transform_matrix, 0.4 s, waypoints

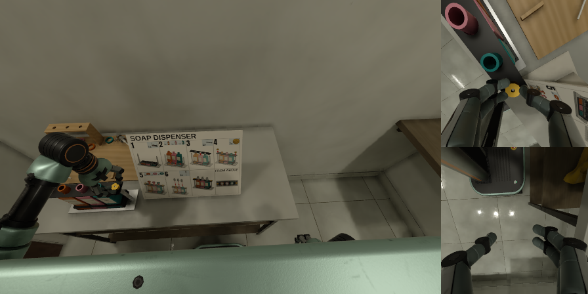R 129 -303 818, 0 0 -100, 100 0 0, 59, tips 0 -39 145, 12 38 146, -12 38 146. L 370 362 965, 0 0 -100, 82 -57 0, 15, tips 0 16 144, 12 -16 146, -12 -18 146. Base. Camera 122 -3 1545, 56 -3 -83, -5 -100 0
right matrix: 0.000 1.000 0.002 0.129 1.000 0.000 -0.003 -0.303 -0.003 0.002 -1.000 0.818; gripper: 0.059; thumb: 0.000 -0.039 0.145; index: 0.012 0.038 0.146; middle: -0.012 0.038 0.146
left matrix: 0.573 0.819 -0.002 0.370 0.819 -0.573 -0.004 0.362 -0.005 0.001 -1.000 0.965; gripper: 0.015; thumb: 0.000 0.016 0.144; index: 0.012 -0.016 0.146; middle: -0.012 -0.018 0.146
base: 0.000 0.000 0.000

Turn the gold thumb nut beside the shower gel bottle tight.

right gripper: 0.060; index: 0.012 0.039 0.147; middle: -0.012 0.039 0.147
left matrix: 0.955 0.295 -0.006 0.368 0.295 -0.955 -0.002 0.360 -0.006 0.001 -1.000 0.965; gripper: 0.001; thumb: 0.000 0.000 0.137; index: 0.012 -0.004 0.142; middle: -0.012 -0.005 0.142
